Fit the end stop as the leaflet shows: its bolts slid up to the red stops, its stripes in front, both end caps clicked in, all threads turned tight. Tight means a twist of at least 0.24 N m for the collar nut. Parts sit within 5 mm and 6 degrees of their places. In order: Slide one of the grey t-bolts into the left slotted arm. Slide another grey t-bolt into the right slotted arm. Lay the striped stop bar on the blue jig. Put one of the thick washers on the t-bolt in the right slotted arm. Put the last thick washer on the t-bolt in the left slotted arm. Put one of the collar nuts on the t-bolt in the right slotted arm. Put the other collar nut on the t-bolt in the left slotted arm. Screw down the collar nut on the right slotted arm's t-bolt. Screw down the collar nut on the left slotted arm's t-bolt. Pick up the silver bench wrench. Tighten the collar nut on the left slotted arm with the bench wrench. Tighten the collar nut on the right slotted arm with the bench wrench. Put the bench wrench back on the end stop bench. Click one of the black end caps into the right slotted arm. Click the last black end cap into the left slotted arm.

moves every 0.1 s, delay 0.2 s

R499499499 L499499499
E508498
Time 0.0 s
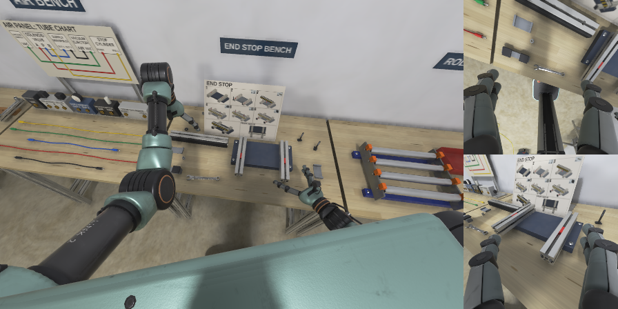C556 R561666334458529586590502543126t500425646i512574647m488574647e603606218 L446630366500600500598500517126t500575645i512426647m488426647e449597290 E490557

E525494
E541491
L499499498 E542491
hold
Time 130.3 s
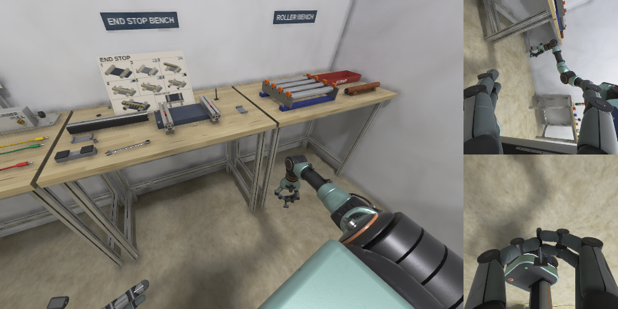C540 R567684382499600491598500482001t500490629i512507630m488507631e583607312 L448616275570524567540409491126t500575645i512426647m488426647e429622162 E466540

R500476499e500478500 L500477499e500478500
R500477499e500478500 L500477499e500478500
R500478499e499479500 L500479499e501479500
R500479499e499479500 L500480499e501479500
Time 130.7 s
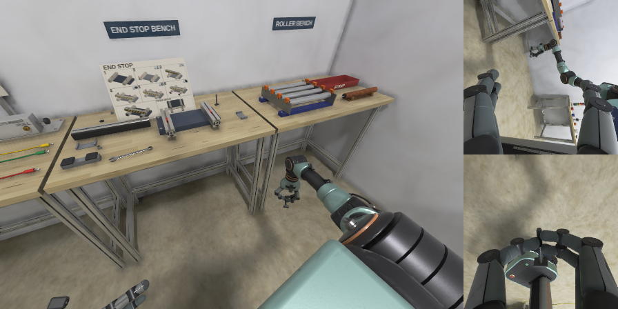C540 R567684382499600491598500482001t500490629i512507630m488507631e583606312 L448616275570524567540409491126t500575645i512426647m488426647e429621162 E466540

R500476500e500478500 L500477499e499478500
R500476500e500478500 L500477499e499478500
R500476499e500478500 L500477499e500478500
R500477499e500478500 L500477499e500478500
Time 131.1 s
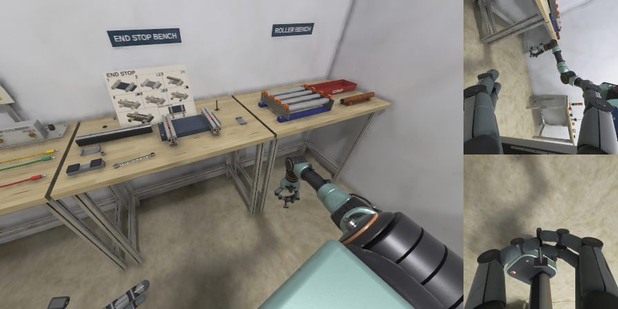C540 R567684383499600491598500482001t500490629i512507630m488507631e583607312 L448616275570524567540409491126t500575645i512426647m488426647e429622162 E466540

R500477499e500478500 L500478499e500478500
R500478499e499479500 L500479499e500478500
R500477499e500478500 L500478499e500478500
R500476499e500478500 L500476498e499478500
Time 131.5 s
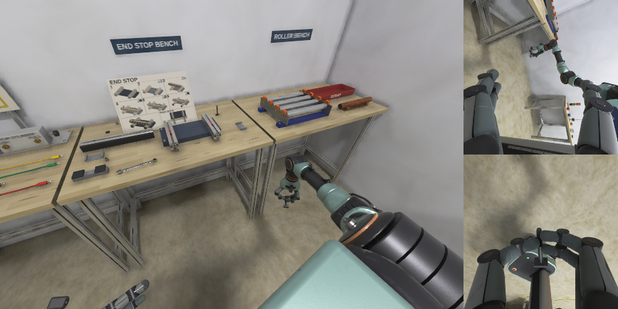C540 R567684382499600491598500482001t500490629i512507630m488507631e583606312 L448616275570524567540409491126t500575645i512426647m488426647e429621162 E466540

R500477499e499479500 L500478498e500478500
R500476499e500478500 L500477499e500478500
R500476499e500478500 L500477499e500478501
R500478499e499479500 L500478499e500479500
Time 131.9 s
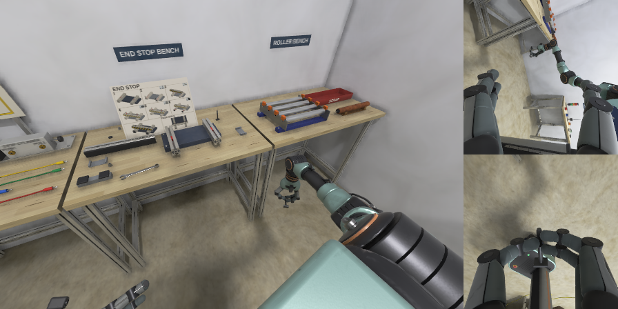C540 R567684382499600491598500482001t500490629i512507630m488507631e583606312 L448616275570524567540409491126t500575645i512426647m488426647e429621162 E466540

R500478499e499479500 L500478499e500479500
R500477499e499478500 L500478499e500478500
R500476499e500478500 L500477499e500478500
R500477499e500478500 L500478498e500478500
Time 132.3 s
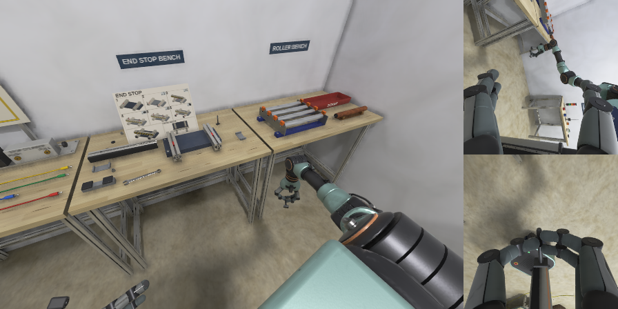C540 R567684382499600491598500482001t500490629i512507630m488507631e583607312 L448616275570524567540409491126t500575645i512426647m488426647e429622162 E466540

R500477499e499479500 L500478498e500478500
R500478499e499479500 L500479499e501479500
R500480499e498480500 L500481499e503480501
R500484499e496481501 L500485499e505480501
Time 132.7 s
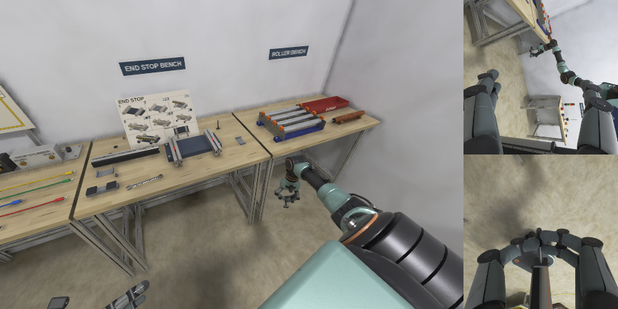C540 R567684382499600491598500482001t500490629i512507630m488507631e583607312 L448616275570524567540409491126t500575645i512426647m488426647e429622162 E466540

R499487499e496486501 L500488498e503485500
R499491499e498491500 L500491499e501491500
R500495499 Le499497500
R500497499
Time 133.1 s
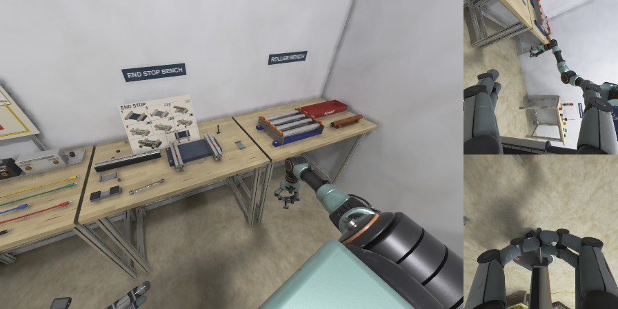C540 R567686382499600491598500482001t500490629i512507630m488507631e582608312 L448618275570524567540409491126t500575645i512426647m488426647e430623162 E466540

hold
L500498498
hold
hold
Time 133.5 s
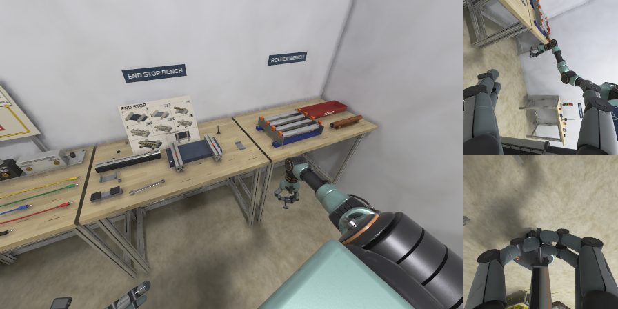C540 R567686382499600491598500482001t500490629i512507630m488507631e582608312 L448618275570524567540409491126t500575645i512426647m488426647e430623162 E466540

E512505
R500498499 E539516
E572530
E600542
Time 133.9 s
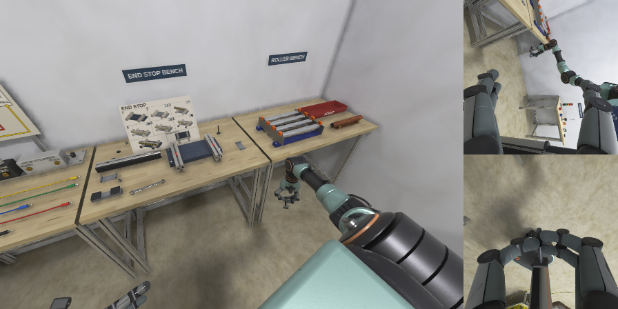C541 R574686379498600491598500478001t500490629i512507630m488507631e586608308 L450618277573524564539409489126t500575645i512426647m488426647e427622165 E468541

E610546
E600541
E571529
hold
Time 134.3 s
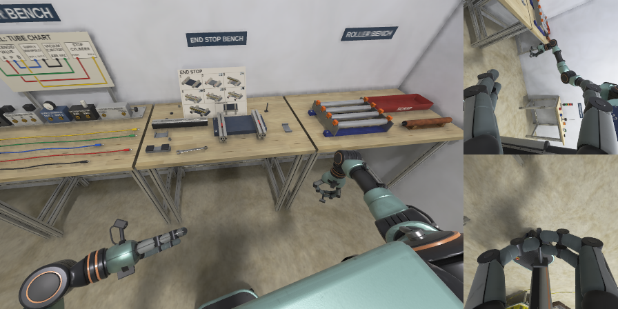C551 R628682339495600493580500440001t500490629i512507630m488507631e610604269 L474614295593524529532409474126t500575645i512426647m488426647e407619202 E492551

hold
hold
hold
hold
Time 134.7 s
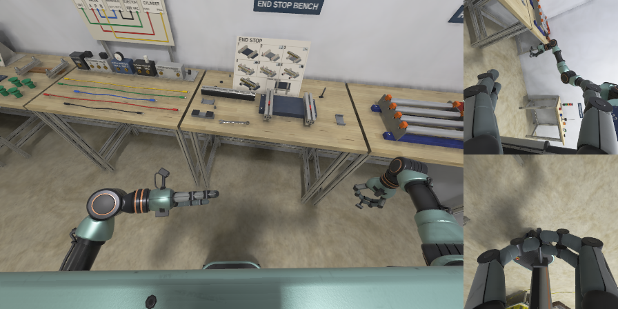C554 R641681322494600493572500430001t500490629i512507630m488507631e614603254 L482613299596524516528409470126t500575645i512426647m488426647e404618215 E500554

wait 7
B503498497
B510493491
B521486482
B531478473
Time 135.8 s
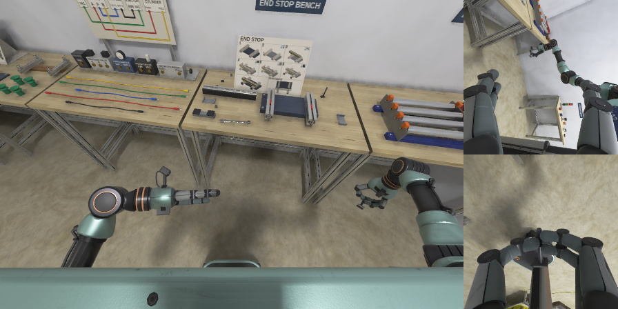C554 R642680322494600494571500430001t500490629i512507630m488507631e614603256 L483613299596523516527409469126t500575645i512426647m488426647e405618216 E500554

B540472466
B547466459
B552462454
B554460451
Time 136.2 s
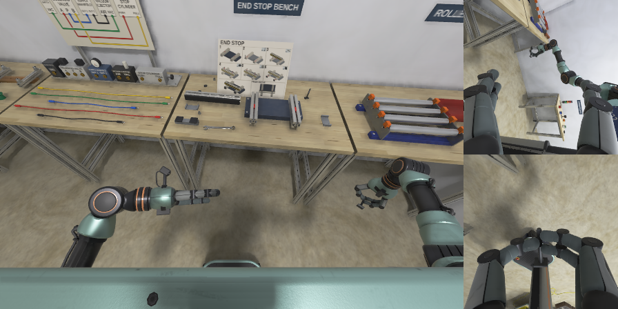C554 R641681321494600493571499430001t500490629i512507630m488507631e612603253 L483613299596524516528409470126t500575645i512426647m488426647e403618211 E500554

B555459450
B553461452
B550463455
B544468460
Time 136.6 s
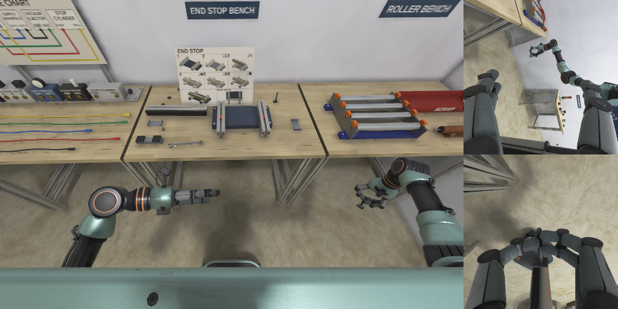C554 R641681321494600493571500430001t500490629i512507630m488507631e612603253 L483613299596524516528409470126t500575645i512426647m488426647e402618211 E500554

L498499497 B537473466
B529480474
B519487483
B509494492
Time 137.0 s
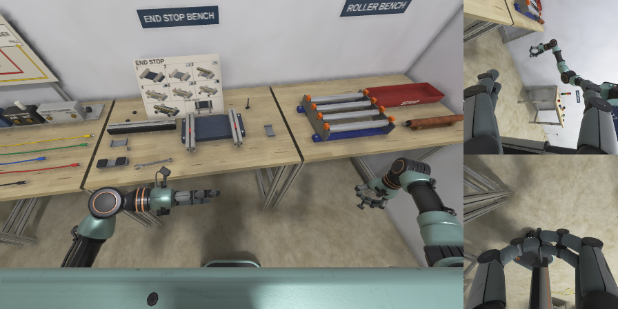C554 R641681320494600493571500430001t500490629i512507630m488507631e612603252 L482613298596524516528409470126t500575645i512426647m488426647e402617212 E500554

hold
hold
hold
hold
